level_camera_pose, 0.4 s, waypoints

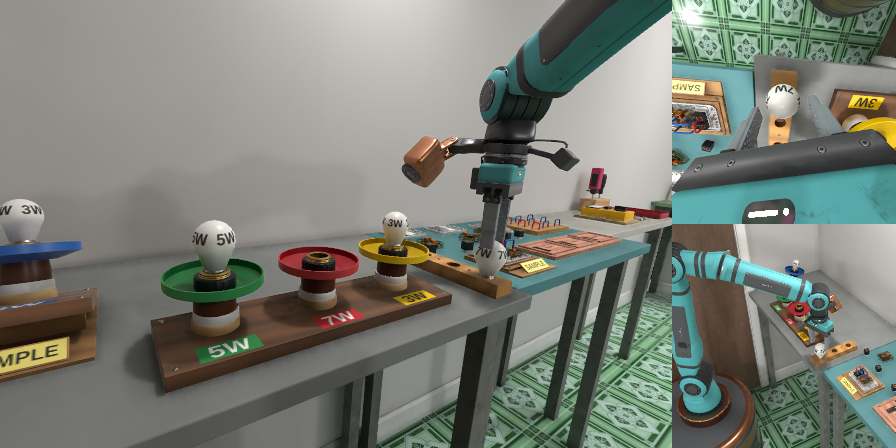R 272 126 548, 0 100 -1, -61 0 -79, 65. Camera 978, 1 21 98, 100 -5 0
R568531387500600499439500421065

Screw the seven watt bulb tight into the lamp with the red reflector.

R568540387500600500439500421065
